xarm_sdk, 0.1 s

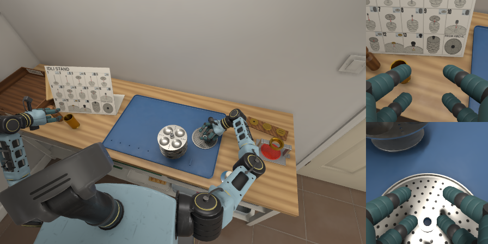R 532 -256 35, -11 75 -66, 99 14 0, 34, tips 19 -25 131, 19 25 131, -19 19 131, -19 -19 131. L 481 469 272, 76 0 -64, 0 -100 0, 34, tips 19 25 131, 19 -25 131, -19 -26 131, -19 26 131. Base. Camera -13 -201 892, 60 6 -80, 6 -100 -4
right.set_servo_cartesian([532.5, -255.7, 34.7, -179.9, -49.0, 98.0])
right.set_gripper_position(256)
right.move_thumb(18.6, -24.8, 131.0)
right.move_index(18.6, 25.0, 131.0)
right.move_middle(-18.6, 18.8, 130.6)
right.move_ring(-18.6, -19.1, 130.6)
left.set_servo_cartesian([480.8, 469.2, 271.7, -179.6, -49.9, -0.4])
left.set_gripper_position(257)
left.move_thumb(18.6, 25.0, 131.0)
left.move_index(18.6, -25.0, 131.4)
left.move_middle(-18.6, -25.7, 131.0)
left.move_ring(-18.6, 25.9, 130.8)
base.move(0.0, 0.0, 0.0)

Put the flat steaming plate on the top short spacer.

right.set_servo_cartesian([532.5, -255.8, 34.9, -180.0, -49.0, 98.0])
right.move_index(18.6, 25.0, 130.9)
right.move_middle(-18.6, -1.0, 122.9)
right.move_ring(-18.6, 0.3, 122.9)
left.set_servo_cartesian([480.6, 469.2, 271.8, -179.6, -49.9, -0.4])
left.set_gripper_position(260)
left.move_thumb(18.6, 25.5, 131.0)
left.move_index(18.6, -25.0, 131.3)
left.move_middle(-18.6, -26.1, 131.3)
left.move_ring(-18.6, 26.5, 130.8)
base.move(0.0, -0.2, 0.0)
